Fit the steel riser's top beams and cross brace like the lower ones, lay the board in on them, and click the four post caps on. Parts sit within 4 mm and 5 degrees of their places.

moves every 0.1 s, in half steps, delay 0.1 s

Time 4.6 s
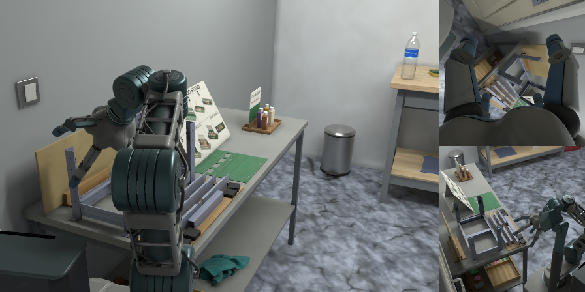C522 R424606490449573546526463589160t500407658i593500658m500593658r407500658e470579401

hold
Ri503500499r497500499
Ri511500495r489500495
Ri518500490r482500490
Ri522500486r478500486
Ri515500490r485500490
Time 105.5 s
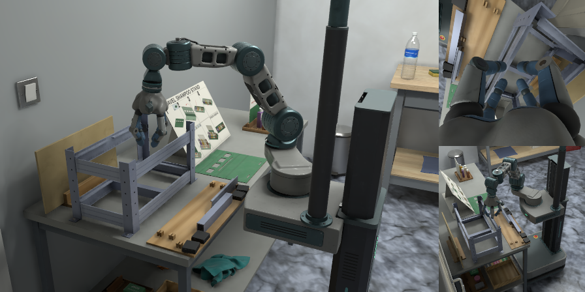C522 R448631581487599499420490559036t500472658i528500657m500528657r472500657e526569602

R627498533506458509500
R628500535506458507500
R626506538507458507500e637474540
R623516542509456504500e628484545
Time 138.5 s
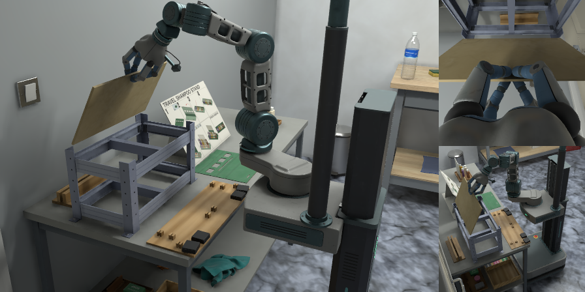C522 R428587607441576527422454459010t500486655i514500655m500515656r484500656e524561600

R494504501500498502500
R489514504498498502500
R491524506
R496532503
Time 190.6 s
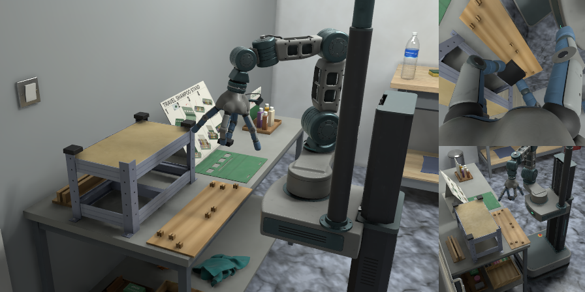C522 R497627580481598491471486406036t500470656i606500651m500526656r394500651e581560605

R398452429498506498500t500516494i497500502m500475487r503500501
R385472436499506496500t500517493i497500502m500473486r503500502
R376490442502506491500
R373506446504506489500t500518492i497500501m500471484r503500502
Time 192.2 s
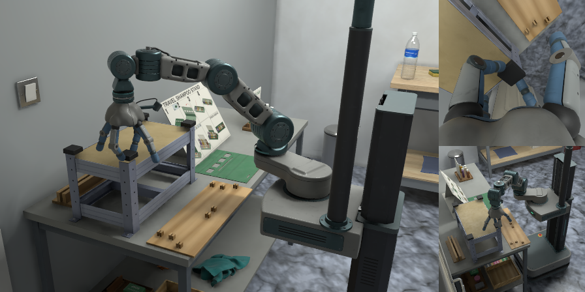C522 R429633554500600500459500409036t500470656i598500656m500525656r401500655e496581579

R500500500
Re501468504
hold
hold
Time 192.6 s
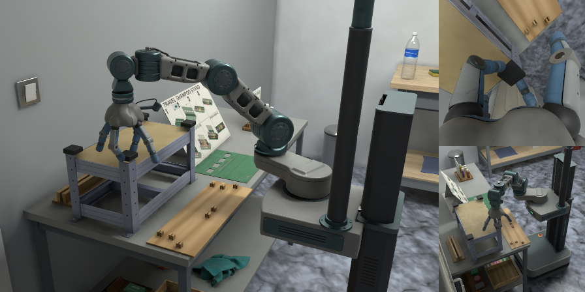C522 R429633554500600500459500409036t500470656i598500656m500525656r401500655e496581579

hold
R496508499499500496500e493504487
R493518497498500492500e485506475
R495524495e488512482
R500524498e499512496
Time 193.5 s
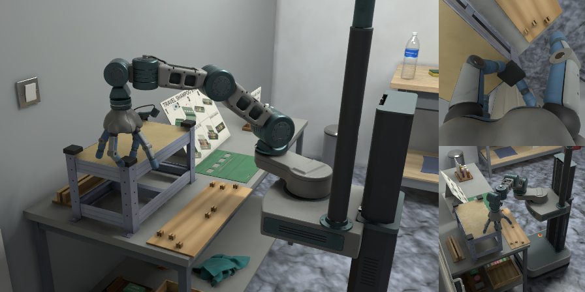C522 R429638553502600499459500409035t500470656i598500656m500525655r401500655e494585576

hold
hold
R498520502t500521491i499500500m500470483r501500500
R498510502
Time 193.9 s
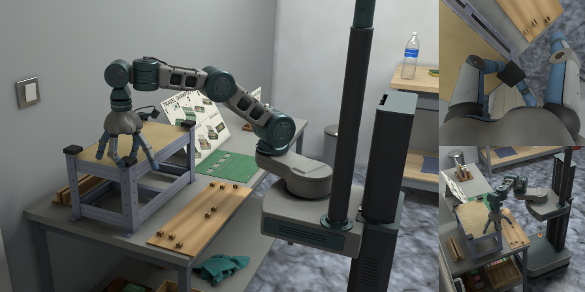C522 R429639553502600499459500409035t500470655i598500656m500525655r401500656e494585576

R498502500
R498496500
R498494502
R498492502
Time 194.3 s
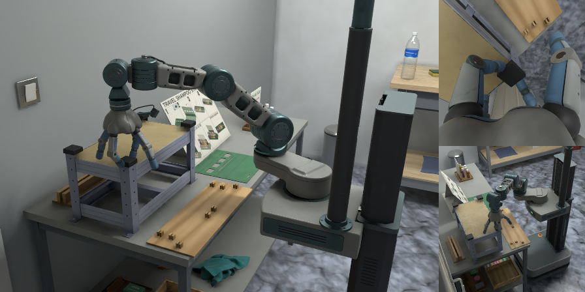C522 R429638553504600499459501409036t500470656i597500656m500525655r402500656e493584576

hold
hold
R500500500
hold
hold
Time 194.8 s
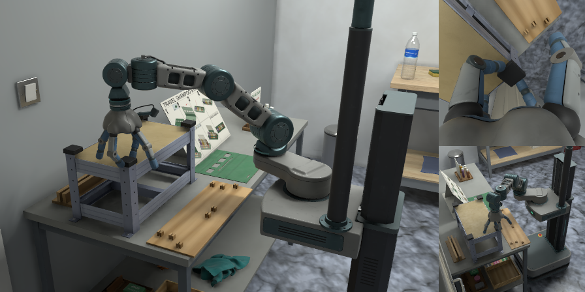C522 R429638553503600499459501409036t500470656i597500656m500525655r402500656e493585576

hold
R500500500
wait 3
Rt500520491m500470484r501500500
Rt500510496m500485493
Rt500499500m500501500r499500500
Rt500498500m500502500r499500500
Rt500496500m500504500
hold
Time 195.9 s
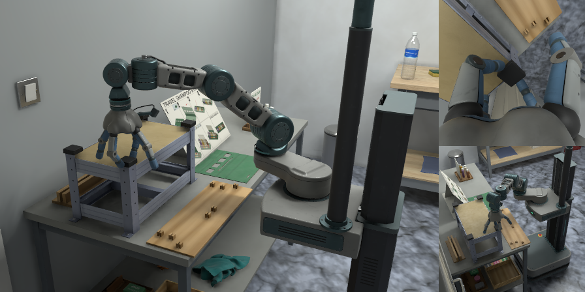C522 R429638553503600499459501409041t500467656i597500656m500527656r402500656e494584576

Ri502500499m500504500r499500499
Rt500499501i512500494m500506501r487500493
Rt500499501i518500490m500506501r483500490
R500490500t500499501i515500491m500505501r483500489
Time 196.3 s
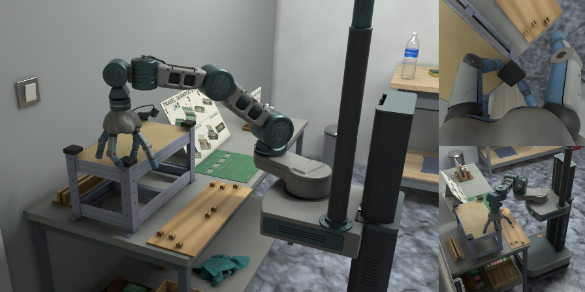C522 R429638553503600499459501409050t500465657i607500651m500533656r392500651e494584576

R500474500t500498501i514500490m500504501r486500490
R506452501500498502500t500486501i511500491m500515501r490500492
R516432501500498508500t500475500i509500493m500526501r493500494
R541422502496500521500t500466499m500535500
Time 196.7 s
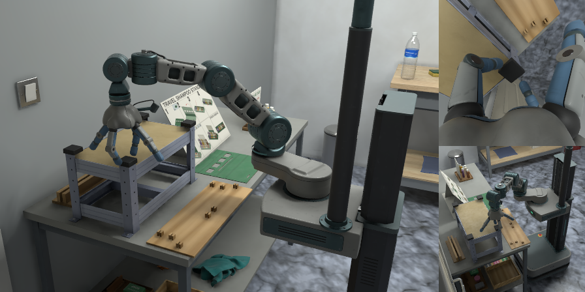C522 R429631553502600499460500408067t500456658i620500641m500542657r379500641e497576577

R572426504491502537500t500466500m500538500
R589434508488500543500t500469500i501500499m500532500r499500499
R589442508490500543500
R568458504493500534500t500489499m500513499
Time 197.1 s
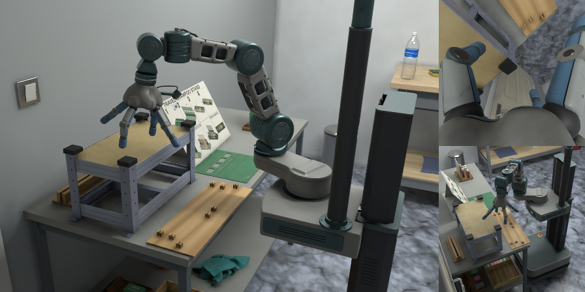C522 R444616554476597493462484409152t500413658i624500638m500585659r377500639e527563589

R546474503494500522500
R523486501496500511500
R508496500
hold
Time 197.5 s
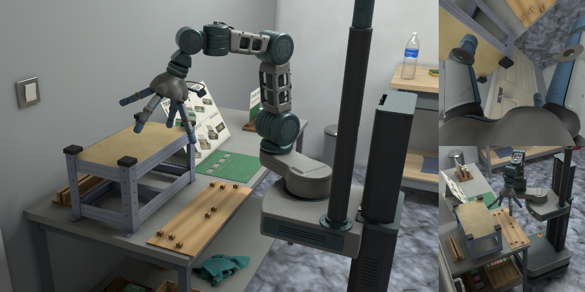C522 R452611554461592490464475410160t500407657i624500638m500594658r376500639e539561595

hold
hold
hold
hold
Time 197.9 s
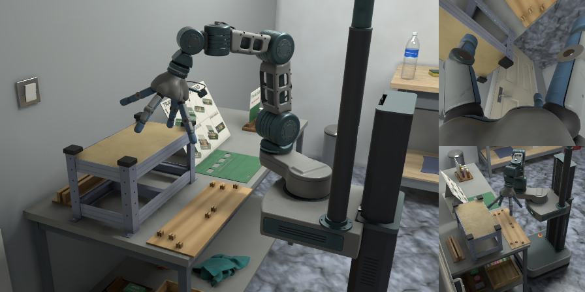C522 R452611554462592490464475410160t500407657i624500638m500594658r376500639e538561595

hold
hold
hold
hold
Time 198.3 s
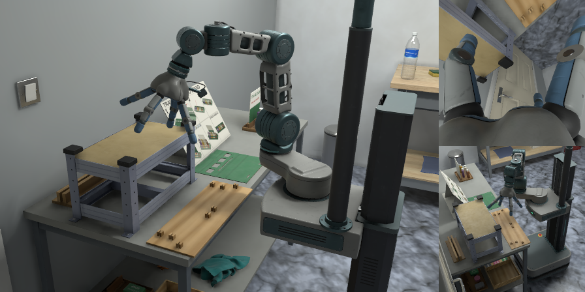C522 R452611554462592490464476410160t500407657i624500638m500594658r376500639e538561595

hold
hold
hold
hold
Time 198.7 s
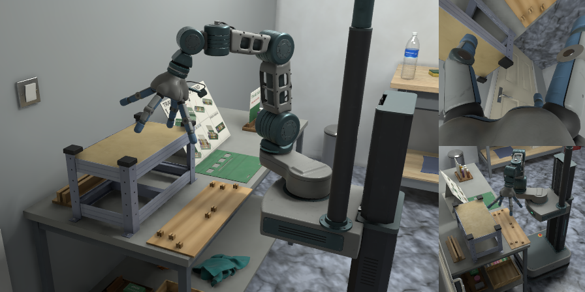C522 R452611554462592490464476410160t500407657i624500638m500594658r376500639e538561595

done
